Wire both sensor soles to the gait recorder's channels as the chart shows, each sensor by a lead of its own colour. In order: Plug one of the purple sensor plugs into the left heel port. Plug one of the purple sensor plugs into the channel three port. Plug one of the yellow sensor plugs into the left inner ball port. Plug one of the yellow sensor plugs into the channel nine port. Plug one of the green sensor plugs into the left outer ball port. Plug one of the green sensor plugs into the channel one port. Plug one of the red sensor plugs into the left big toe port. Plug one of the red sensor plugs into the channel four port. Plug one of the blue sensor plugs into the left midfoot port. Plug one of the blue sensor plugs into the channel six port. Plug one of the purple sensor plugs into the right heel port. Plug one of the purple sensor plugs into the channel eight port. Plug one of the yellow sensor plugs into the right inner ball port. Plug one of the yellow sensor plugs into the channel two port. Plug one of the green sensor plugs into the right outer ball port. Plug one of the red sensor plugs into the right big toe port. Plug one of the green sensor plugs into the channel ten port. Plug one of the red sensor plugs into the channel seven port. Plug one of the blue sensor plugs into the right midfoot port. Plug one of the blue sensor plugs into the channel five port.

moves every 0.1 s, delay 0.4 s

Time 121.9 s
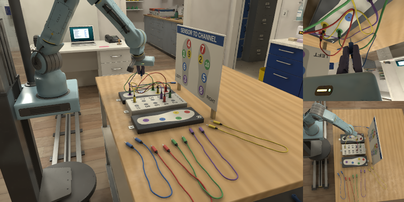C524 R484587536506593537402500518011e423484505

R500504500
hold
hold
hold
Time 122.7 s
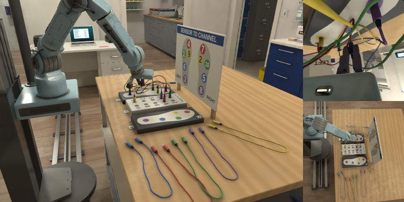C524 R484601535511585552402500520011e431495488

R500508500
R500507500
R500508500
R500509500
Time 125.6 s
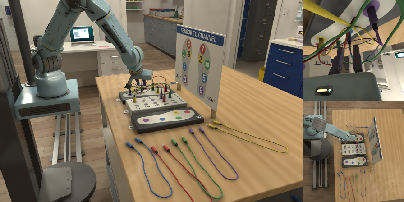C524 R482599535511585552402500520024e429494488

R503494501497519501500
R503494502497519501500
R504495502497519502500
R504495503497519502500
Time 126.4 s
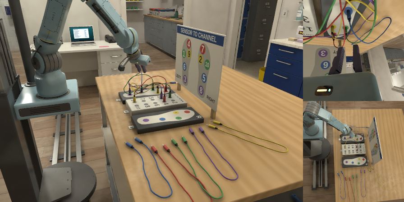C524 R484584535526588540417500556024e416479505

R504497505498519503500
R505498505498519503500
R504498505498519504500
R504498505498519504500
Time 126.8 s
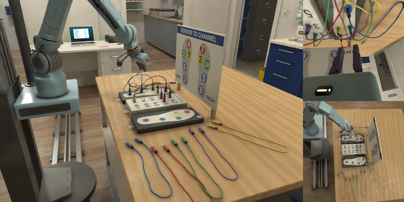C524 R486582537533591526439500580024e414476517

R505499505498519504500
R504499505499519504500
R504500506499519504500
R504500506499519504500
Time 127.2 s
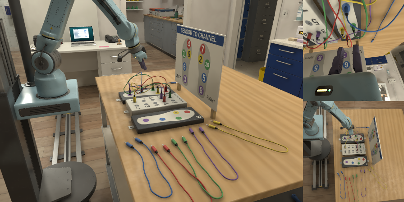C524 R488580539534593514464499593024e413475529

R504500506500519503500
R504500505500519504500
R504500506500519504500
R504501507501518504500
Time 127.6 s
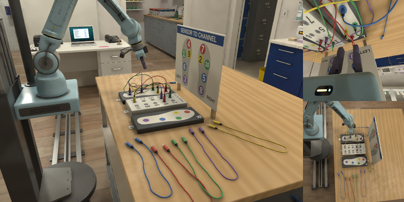C524 R490580541531595503492500600024e414477540

R504501507501519504500
R503500505501515503500
R502500503
hold
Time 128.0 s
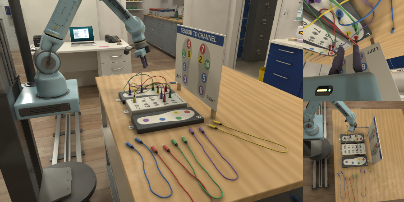C524 R492580544525597494521500598024e415480550

hold
hold
R500500502501508501500
R501500505501516502500
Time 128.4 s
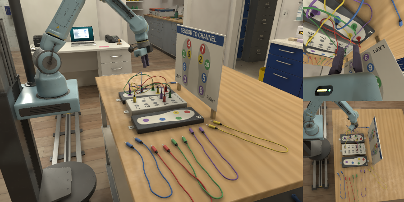C524 R493580546519598491541500591024e417482555

R501501507501519503500
R501501506502520503500
R501500505502519502500
R501500506502519502500
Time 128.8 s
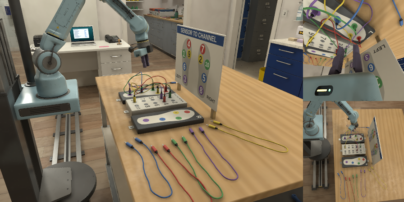C524 R493580546518598491545500589024e418482555

R501500507503519502500
R501501507503519502500
R502500507503519502500
R502500507503519502500e505508511
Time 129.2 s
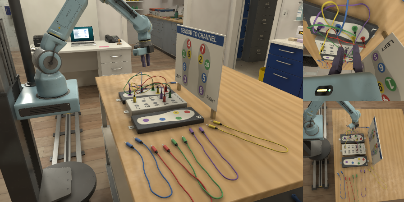C524 R493580549512599489569500573024e419485561

R502500507503519502500
R501501508504519502500
R502500507504519501500
R502500507504518500500
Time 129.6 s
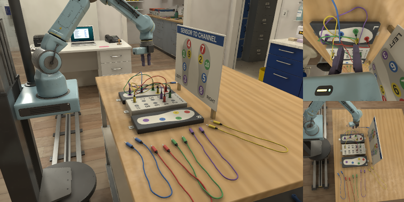C524 R494580552506599491587500550024e421488565

R502500509504519500500
R502500509504519500500
R502500508504518500500
R503501508504518500500
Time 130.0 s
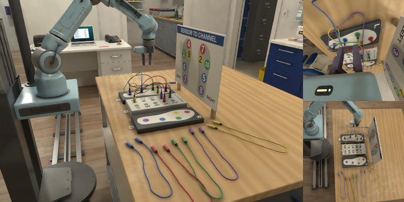C524 R495580555501600495597500523024e423491569

R503500509504519500500
R503500509504519499500
R503500509505519498500
R504501509505519498500
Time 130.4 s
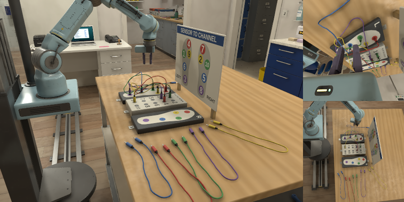C524 R496580559500600501600500494024e423493571

R504501509504518498500
R504501510504518498500
R505501510504518497500
R506501510504519496500
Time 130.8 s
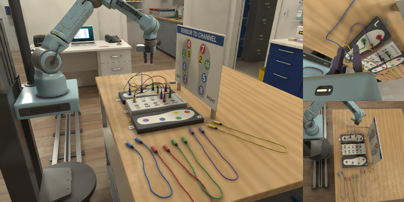C524 R497580563503600507594500465024e423495574

R506502511505519496500
R506503510504518496500
R507504510504518495500
R508505510504518494500
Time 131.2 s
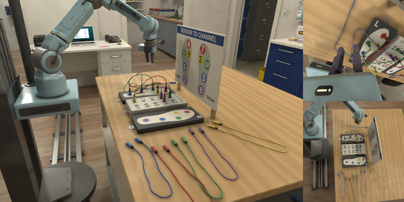C524 R499580566508599512583500444024e422496577

R509506510504518494500e494512518
R510506510503517493500
R511509509503517492500
R511510508503517492500
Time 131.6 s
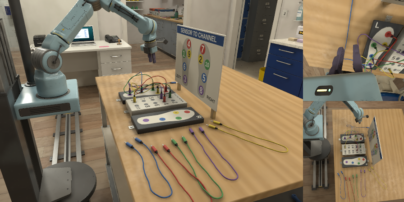C524 R502581571517597514563500423024e420499583

R513513508503517490500
R516516507503515488500
R519519506503512486500
R522524506502510486500
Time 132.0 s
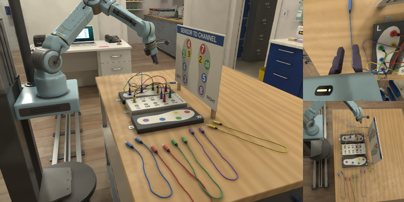C524 R506585576532594513537500407024e418504590

R523529507501505490500
R524531506500501495500
R522529505500500498500e519531505
R517524505
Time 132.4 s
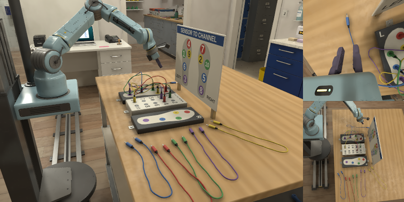C524 R513591579550586508515500401024e417513598

R509514503
R503505501
hold
hold
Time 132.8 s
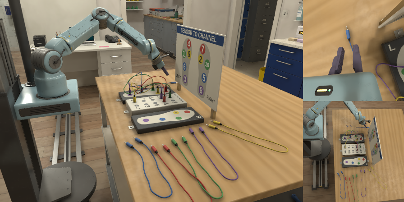C524 R523604581558581506510500400024e424526602

R505504502501500493500
R509508503502500487500e494526516
R509511503501500485500
R509510503501500484500
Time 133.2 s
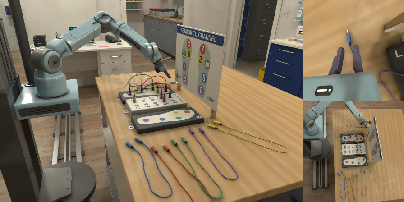C524 R526607582558581506510500401024e426530602

R509509503501500483500e487558523
R508510503501499484500e488562519
R506511503501499489500
R505511501501500494500
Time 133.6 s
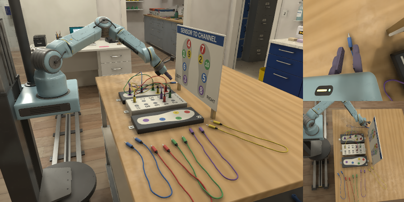C524 R529610583570571507510500400024e424539608

R503509500
R501507500
R500504500
hold
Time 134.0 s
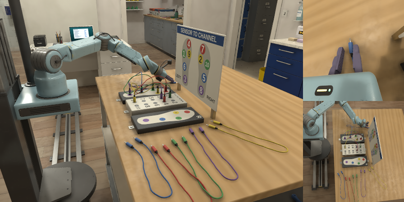C524 R532615585583555509510500401024e420561615

hold
R500504500499500501490
R500504500499500501490
R500504499500500501477
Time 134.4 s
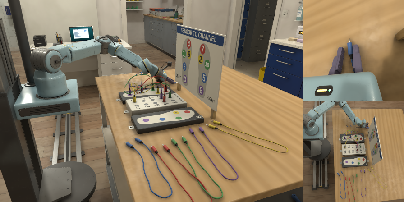C524 R533617585585553509510500401024e420565615

hold
hold
hold
hold
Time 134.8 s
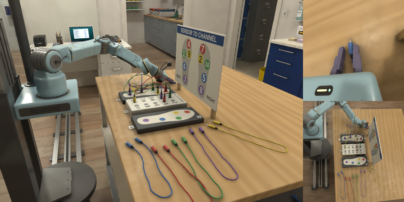C524 R533617586585552510511501401017e420565615

hold
R492498503
R483491508
R475478510499500503500
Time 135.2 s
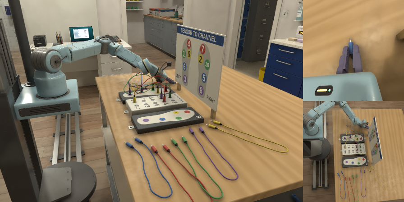C524 R533617585585552510511501401011e420565615

R472469504499500506500e479454505
R474464495499500511500e487446497
R477463488498501515500e494436487
R479463484498501516500
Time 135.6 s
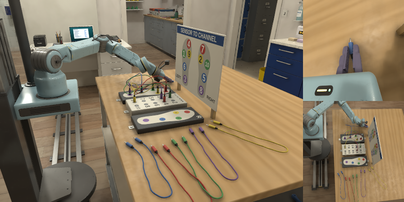C524 R528614588584553509511500401011e416563617

R481465484499501515500
R483466483499501515500
R483466478498501516500e499455473
R484468472498501517500e501473481
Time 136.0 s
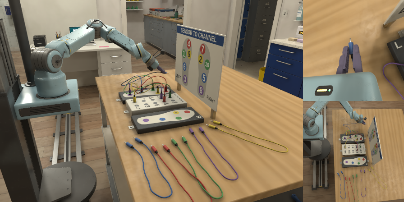C524 R517599585574567507510500401011e410540616

R487475462498501518500e511473474
R490483451498501519500
R494491445499501519500
R498497445499501519500
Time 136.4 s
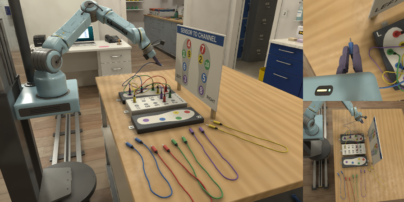C524 R509584577557582506510500400011e409515604

R499500444498501520500
R499501444498501520500
R499501445499501519500
R499500445499501518500
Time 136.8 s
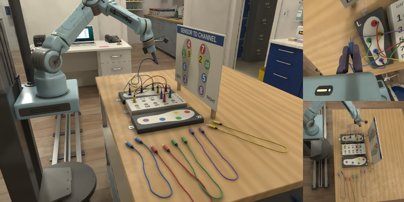C524 R505578556533594503509500400011e417505592

R499499445498501519500
R499500446498501519500
R499502445499501519500
R498502447499500518500
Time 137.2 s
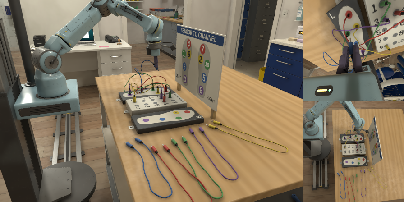C524 R505579532505600501508500400011e433505576

R498512452499500518500
R499524459499501518500
R499533472499501517500
R498536485499500514500
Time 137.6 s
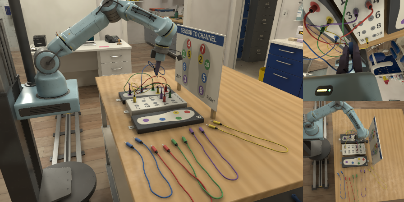C524 R504579512480598499507500400011e449511558

R498532496499499509500
R498526500499500505500
R499515500
R500506500
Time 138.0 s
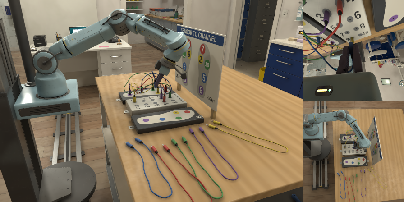C524 R504589493453588498506500400011e461525541

hold
hold
R502504500
R503509501
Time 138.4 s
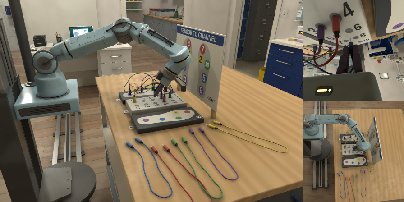C524 R503599493447585497506500400011e465534539

R502510501
R500508500
R500507500
R500508500
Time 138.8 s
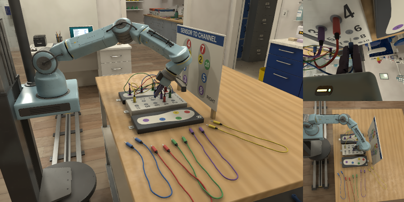C524 R504600493447585497506500400011e465534539

R500508500
R500510500
R500512500
R500511500
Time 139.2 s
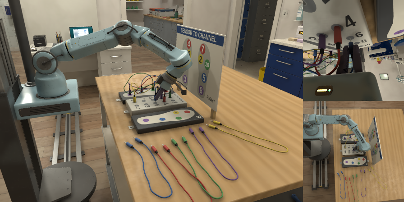C524 R504603493447585497506500400011e466537539

R500510500
hold
R500503500
R500499500
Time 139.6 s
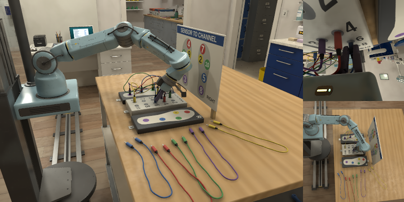C524 R504606493447585497506500400011e467539539

hold
R500498500
hold
hold
R500498500500500500512
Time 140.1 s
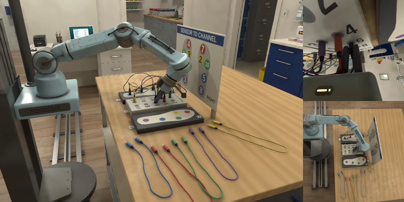C524 R504607493447585497506500400011e467539539

hold
hold
hold
R501497499
R502489497
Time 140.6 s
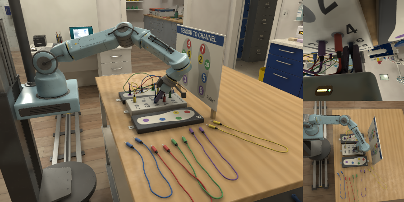C524 R504606493448585497506500400011e467539539

R502479497
R501472498
R501468499500498500500
R501468499500496498500
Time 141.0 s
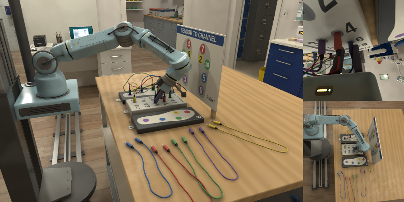C524 R504606493447585497506500400023e467538539

R501474500501493495500
R501482499501489493500
R502488499501487492500
R502489499502486491500
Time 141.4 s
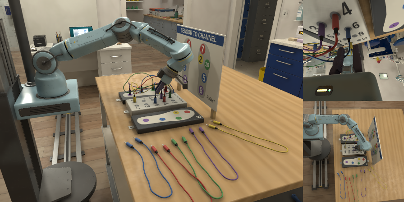C524 R505594492448585496507500400023e465532537

R502488500503486491500
R502488500503486491500
R502489500504486491500
R502489500504486491500
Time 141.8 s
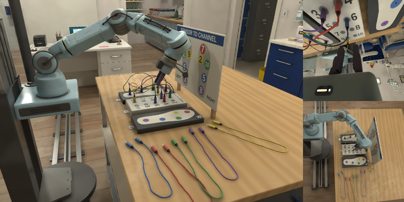C524 R505586492455589491519500402023e460523541

R502491500503489493500
hold
hold
R500500500
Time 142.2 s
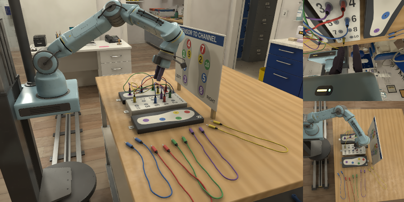C524 R506580491472595487542500409023e455514543

R500499500500500500500
B500498500
B500492500
B500483500
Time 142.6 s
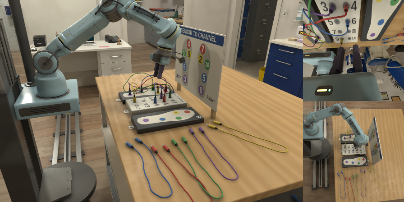C524 R507578491479597488551500414023e452509543

B499473500
B499465500
B500457500
B500450500
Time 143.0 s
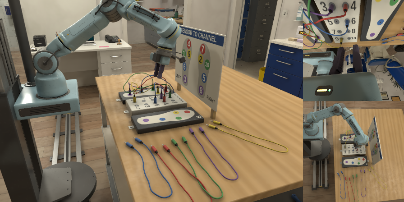C524 R507578491479597487551500414023e452509542

B500445501
B500440501
B500437500
B500434500
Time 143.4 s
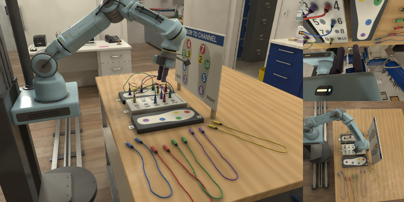C524 R512578477479597487551500414023e457509528

B499434500
B499434501
B500436501
B500439500
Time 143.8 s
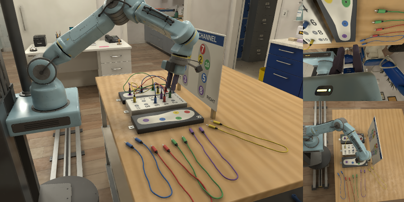C524 R520578452479597488551500414023e465509504

B500442500
B500448500
B499454501
B499461500
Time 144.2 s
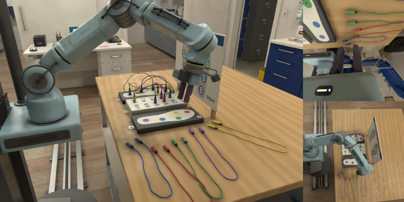C524 R530578425479597488551500414023e475509476

B500469500
B500478500
B500488500
hold
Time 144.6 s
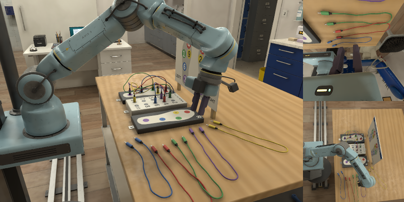C524 R537578403479597488551500414023e482509454

hold
hold
hold
hold
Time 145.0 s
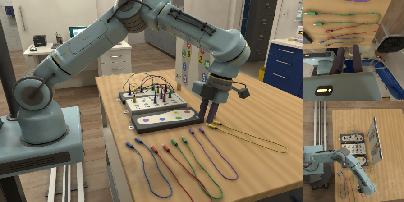C524 R541578393479597488551500414023e486509445

R501505507502494496500
R503511515505487493500
R503512519507484492500
R504512518507484492500
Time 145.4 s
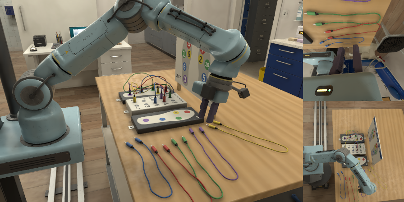C524 R541578394479597488551500414023e486509445

R503512518507485492500
R503512519508485493500
R502512518508485493500
R502512518508484494500
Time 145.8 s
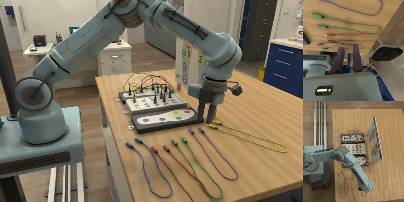C524 R542582400491599492566500425023e483506446

R502512518509485494500
R502512518510485495500
R502511518510485496500
R502512520510484496500
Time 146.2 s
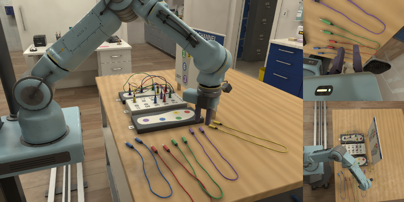C524 R543588408502600503581500442023e479501444

R501511519510485496500
R501511519510485497500
R501511519510484498500
R501512518511484498500
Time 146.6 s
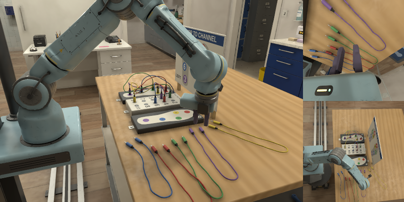C524 R544593416507598518593500462023e479500439

R500512518511485499500
R500511518511485500500
R500511519511485500500
R500511518511485500500
